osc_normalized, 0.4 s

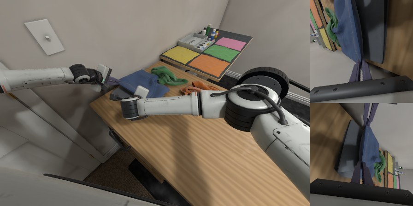R 558 168 893, 77 13 -62, 62 -32 71, 7. L 652 350 894, 71 -14 -69, -62 32 -71, 7. Base. Head 11 49. Camera 147 16 1340, 65 13 -75, 20 -98 0

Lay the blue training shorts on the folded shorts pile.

[-0.033, 0.019, -0.027, 0.001, 0.005, 0.000, 0.88, -0.033, 0.018, -0.029, 0.000, 0.000, 0.000, 0.93, 0.000, 0.000, 0.000, 0.000, 0.000]
